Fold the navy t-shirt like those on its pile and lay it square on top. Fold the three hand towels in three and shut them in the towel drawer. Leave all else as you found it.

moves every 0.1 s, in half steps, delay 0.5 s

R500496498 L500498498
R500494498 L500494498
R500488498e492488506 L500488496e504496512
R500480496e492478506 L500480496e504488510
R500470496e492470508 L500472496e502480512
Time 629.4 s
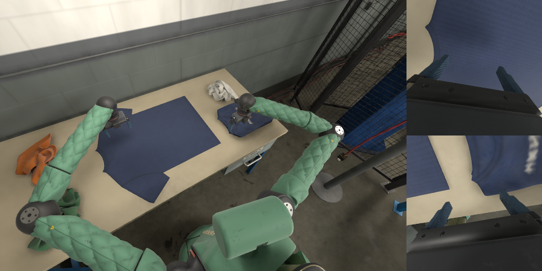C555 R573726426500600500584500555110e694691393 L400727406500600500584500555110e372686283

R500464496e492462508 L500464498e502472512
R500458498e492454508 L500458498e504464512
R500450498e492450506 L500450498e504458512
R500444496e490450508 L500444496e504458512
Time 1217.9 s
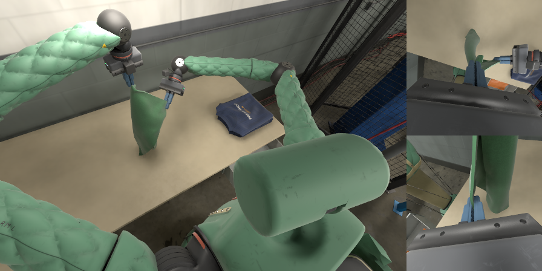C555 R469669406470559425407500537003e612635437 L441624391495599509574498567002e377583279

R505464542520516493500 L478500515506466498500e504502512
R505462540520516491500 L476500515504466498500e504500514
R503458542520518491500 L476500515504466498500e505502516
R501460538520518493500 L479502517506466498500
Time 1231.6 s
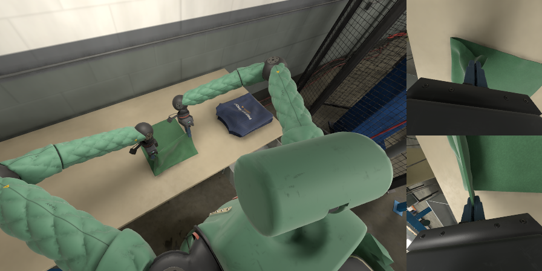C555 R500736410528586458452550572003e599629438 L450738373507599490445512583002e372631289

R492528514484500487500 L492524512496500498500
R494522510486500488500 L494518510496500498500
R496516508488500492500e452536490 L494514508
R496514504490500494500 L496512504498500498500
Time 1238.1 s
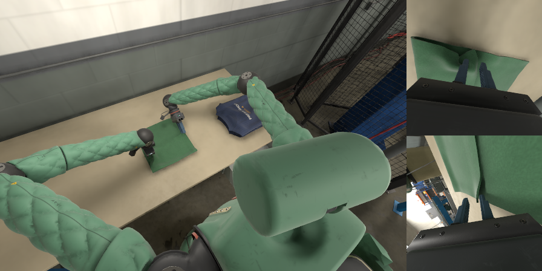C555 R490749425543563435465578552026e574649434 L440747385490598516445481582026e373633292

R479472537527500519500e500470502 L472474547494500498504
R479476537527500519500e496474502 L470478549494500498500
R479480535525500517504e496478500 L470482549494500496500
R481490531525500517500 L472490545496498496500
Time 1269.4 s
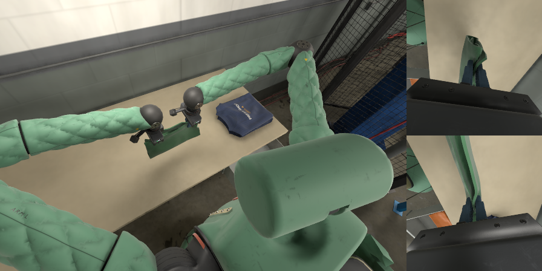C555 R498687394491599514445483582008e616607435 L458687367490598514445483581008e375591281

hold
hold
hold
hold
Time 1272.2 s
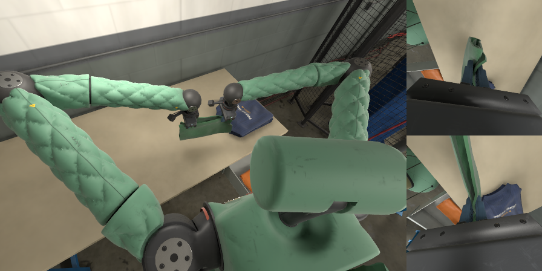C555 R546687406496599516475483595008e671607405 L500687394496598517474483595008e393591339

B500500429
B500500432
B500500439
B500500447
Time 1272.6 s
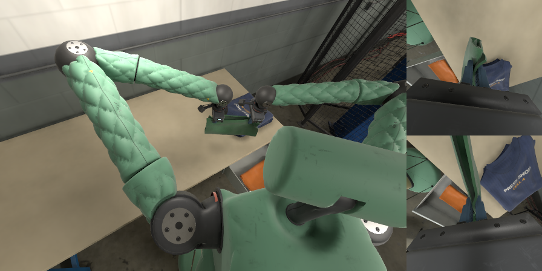C555 R578687405499599517495483599008e704607374 L531687402499598517495483598008e418591376

B500500456
B500499464
B500500473
B500500484
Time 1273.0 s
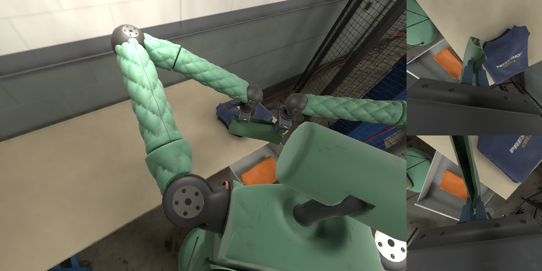C555 R615687395503599516520483597008e727607339 L568687404503598517519482597008e448591403

hold
hold
R496498498500500500500
R498498498
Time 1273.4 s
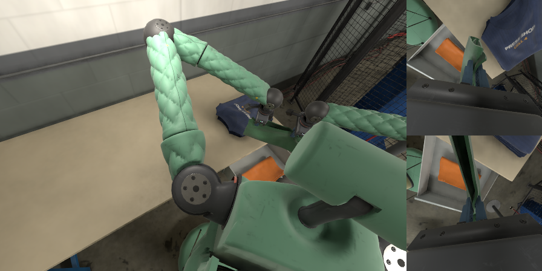C555 R634687385505599516533483593008e737607314 L589687401506598517532482593008e469591417

hold
L500498496500500500500
R500496498500498500500 L498498496500498500500
R500498502500496500500 L498498492500494500500
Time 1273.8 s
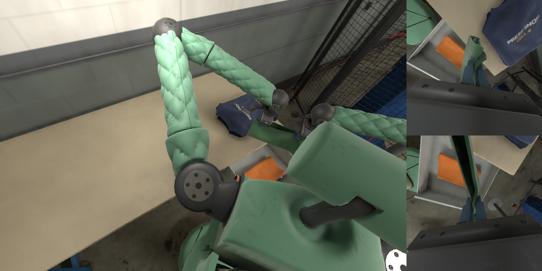C555 R637687383506599515536483592008e738607309 L593687400506598516535482592008e474591419

R502498504500492500500 L496498488500492500500
R504500506500488500500 L495500484500488500500
R504502510502484500500 L495504480500484500500
R506506512502480498500 L497506476500480500500
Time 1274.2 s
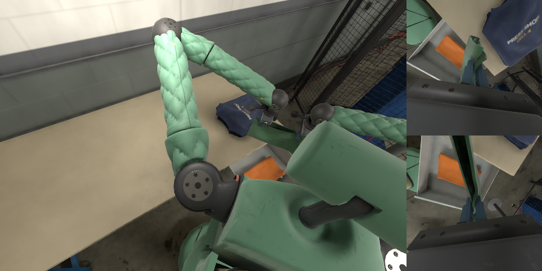C555 R637687383506599516535483592008e738607309 L593687400506598516534483592008e474591419

R510508512502474498500 L501510472500476500500
R512512512500472500500 L505512468500472500500
R512514512500470500500 L509516466500472502500e546506512
R514518512500470500500 L513518464500472500500e554504510
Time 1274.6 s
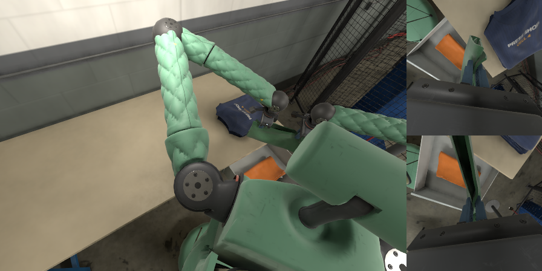C555 R638687385504599516528484595008e739607309 L592687398505598517527483595008e475591419

R516522511500470500500 L515522463500472500500
R514526512500470500500e504518498 L517526461500470500500
R512528512502470500500e502518500 L517528463500470500500
R510534512502470500500e502522502 L517534463500470500500
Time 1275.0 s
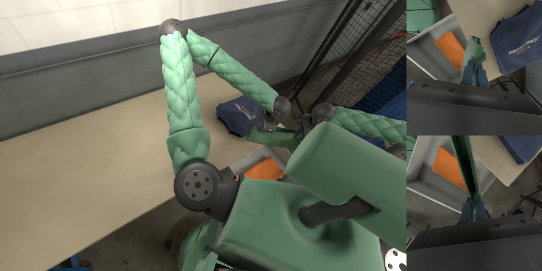C555 R640690388502599517510483598008e740610307 L593690392502598517509483598008e480592421

R506540512500472498500 L517542465500472500500
R502546514500472498500 L517548467500472500500
R501550516500470500500 L515552469500470500500
R498554514500474500500 L513554476500474500500
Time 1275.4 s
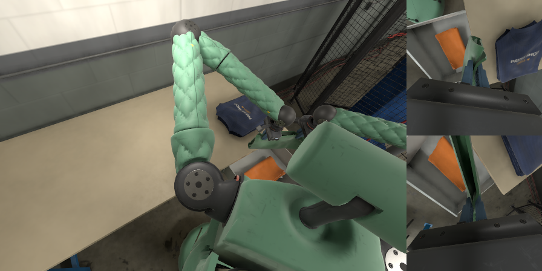C555 R643695390498599517488483598008e741613305 L597695385498598517488483598008e491592423

R496556512502480500500 L507556482500480498500e534546509
R494556510502484500500e489530524 L504556488500486498500
R492556508500486498500 L502556490500488500500
R494554508500488498500 L502556490500490500500
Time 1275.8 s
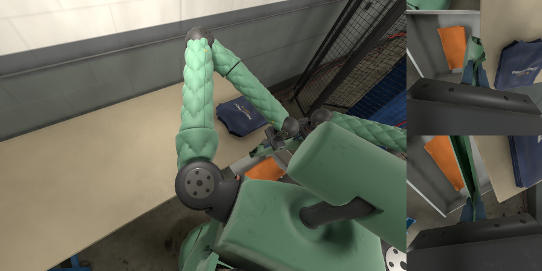C555 R645705394494599516468483593007e741617306 L601705378494598517468482593008e504598425

R494552506500490500500 L500552494500490500500
R496542504502492500500 L500542496500492500500
R496534502502494498500 L498534496500494500500
R496522502500496500500 L498524498500496498500
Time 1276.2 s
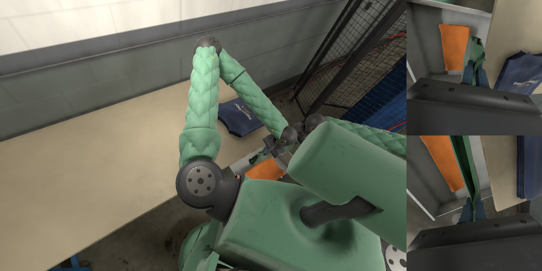C555 R645718396492598515455482588007e741624309 L604718375492598516455483588008e512607427

R494514502500496500500 L496516498e504512500
R496506500 L496506498500498500500e504506500
L498500498
hold
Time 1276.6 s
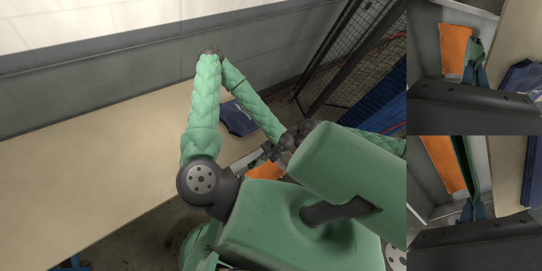C555 R645729398491598515450483585007e739630312 L604729374491598515450482585008e517616428

hold
hold
hold
hold
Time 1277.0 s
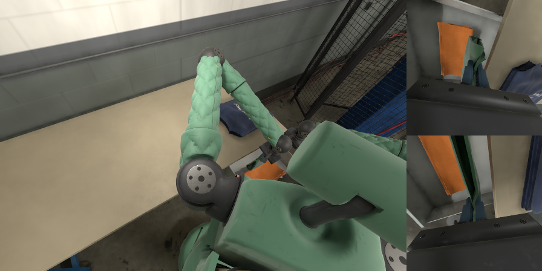C555 R644732398491598515449482584007e738632314 L604732374491598515448483584008e518619428

R500496498
L500498498
hold
hold
L496496498
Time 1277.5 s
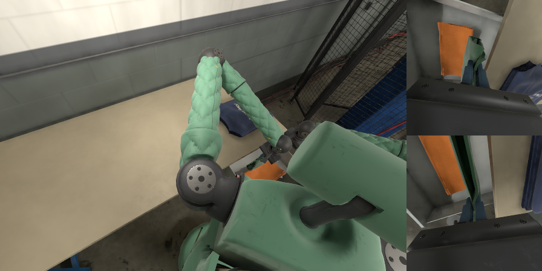C555 R644732398491598515449482584007e738632313 L604732374491598515448483584008e518619428

hold
hold
hold
R498500500 L498500498
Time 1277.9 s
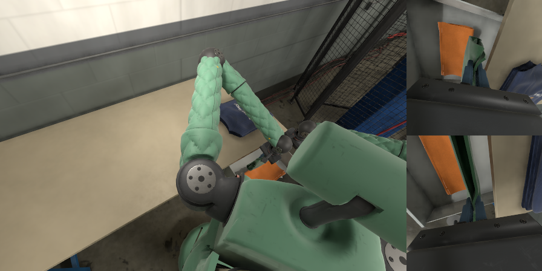C555 R644732398491598515449482584007e739632313 L605732374491598515449483584008e518619428

R498504500 L496504500
R496508502 L494510500
R494514502e491508516 L494514502
R494520504 L494520502
R494526504500498498500 L492526502500498500500
R492534504 L492534502
R492538506 L492538504e498530502
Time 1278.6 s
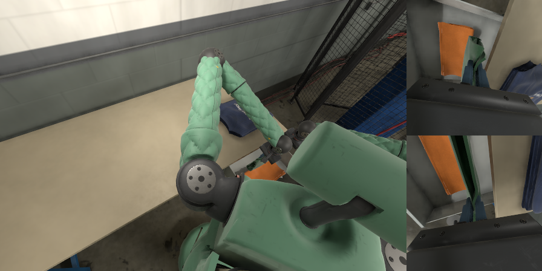C555 R644732398491598515449482584007e738632313 L604732374491598515449483584008e518620428

R492540506 L492540504
R492542504 L492542504
R492544504502498500500e491522516 L492544502500498498500e502534500
R494542506502496500500e485526521 L492544504e502530498
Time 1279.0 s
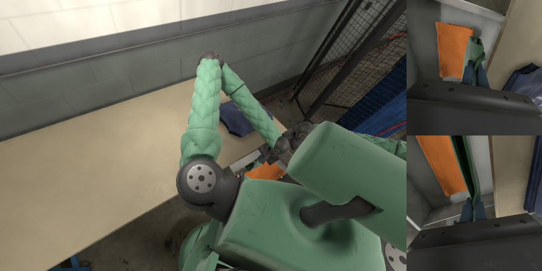C555 R644736399491598515449483584007e737634316 L604736374491598515448483584008e518623429

R494544504 L492544502502498500500
R494544504502500500500 L494542502504500502500
R498544500506500502500 L496544500504500504500
R500542496508498504500 L498544496506500504500
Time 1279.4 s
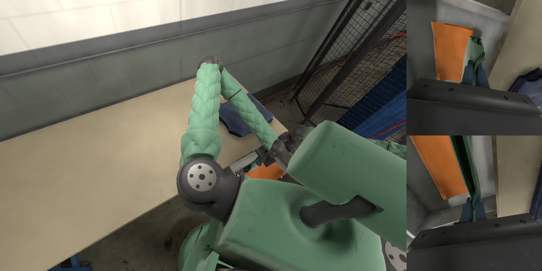C555 R642747401491599514448483584007e735640319 L602746376491598515448483584008e518629429

R506538488510498506500 L506540486510500506500
R511536480512500506500 L509538478512500508500e560534490
R515534473514500508500 L513536474512498508500e570532486
R515534471514498508500 L515534471512498508500
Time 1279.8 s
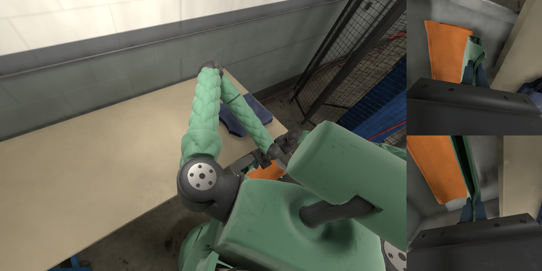C555 R641757402490598515448482583007e733645321 L602756377490598516447482583008e519635429

R515532471512500508500 L515532469512500508500
R513530474512500508500 L513530472512500508500
R515528471514500508500 L515530469512500508500
R519526469514500508500 L517528467514500508500
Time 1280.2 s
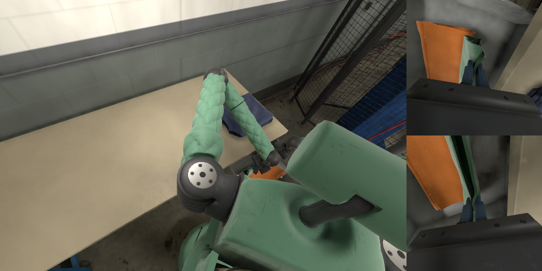C555 R643766400487597521448475582007e735652316 L603766375486597522449474582008e528643427

R519526467512500508500 L519526465514500508500
R519526465512500508500 L519524465512500508500
R519524467514500508500 L517524467512500508500
R517522467514500508500 L517522467512500508500
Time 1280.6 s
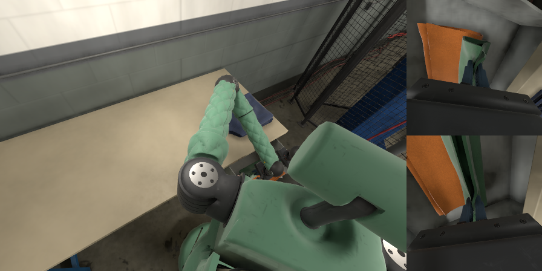C555 R646773394481594530450465579007e739659306 L606773369481594530450465579008e542650423

R515518471512500508500 L515518471512500508500
R513514476512500508500 L513514474510500508500e553522468
R511510482510500506500 L509510480508500506500
R509506484508500504500 L507508482506500504500
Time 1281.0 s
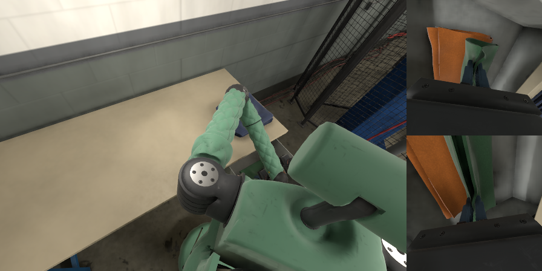C555 R650779388477590537452457576007e742664294 L610779363477590537452456576008e556658418

R504504490 L504504488506500502500
R500502494504500502500 L500502492504500502500
R500498498
hold
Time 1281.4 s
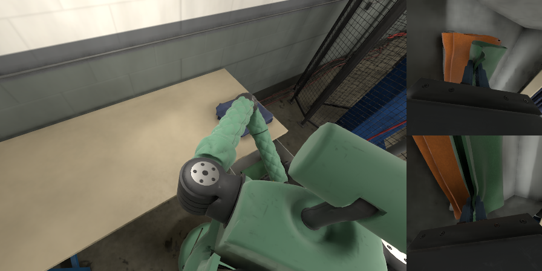C555 R654784382472585544454448572007e745669283 L614784357472585545454447572008e567664411

hold
hold
R500496496500500500513 L500494496500500500512
R502494494500500500523 L502492494500500500522
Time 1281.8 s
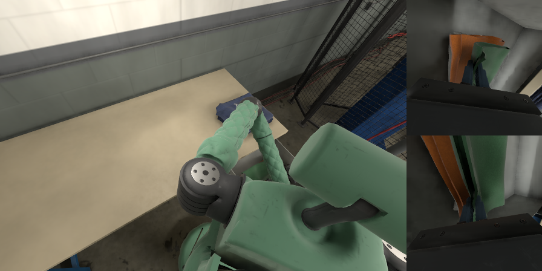C555 R656786379470582548455443569007e746671278 L616786354470582549456443569008e572666408

R504492494 L502492494
R502492494502500500519 L502494494500500500519
R500492492 L502492494
R500492492 L502492494
hold
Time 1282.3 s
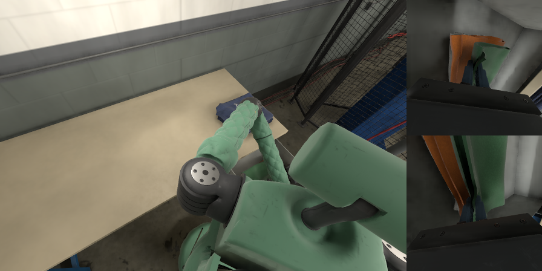C555 R656786379470582548455443569007e746671277 L616786354470582549456443569008e572666408

hold
L498498498
hold
hold
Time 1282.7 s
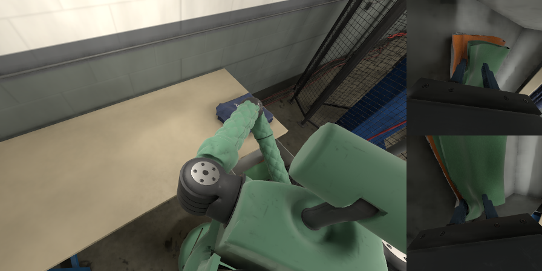C555 R657785378470582548455443569036e746670275 L617785352470582548456443569036e573666407

R500496498498502498500 L500498498498500498500
R500496494494502496500 L502498496496500496500
R502498492488500494500 L502496492490500494500
R504498490484500491500 L504498490484500491500
R506498488477500485500e496462558 L508498488477500485500
R507496482471500481500 L509498484471500483500
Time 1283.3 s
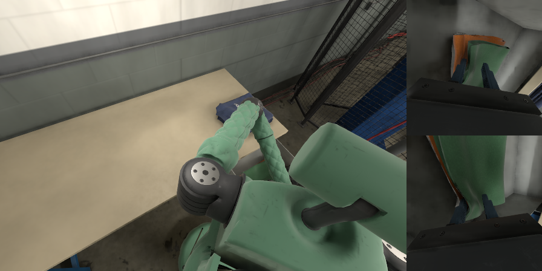C555 R657784377470582548455443569036e747670275 L617784352470582548456443569036e573666407

R511490478467500479500 L511492478467500481500
R513488474467500479500 L511488476467500479500
R509480478471500483500 L509482480471500481500
R504476486478500487500 L506476486479500485500
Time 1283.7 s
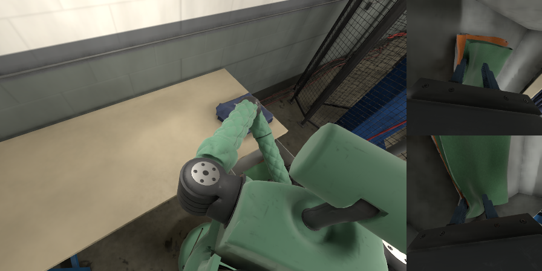C555 R658784376473587542454450573036e747666279 L618784351473587542454450573036e569666409

R500472492486500490500 L502472494488500492500e474486513
R498470496 L500470498
R498468498 L500468500
R498464500 L496466498
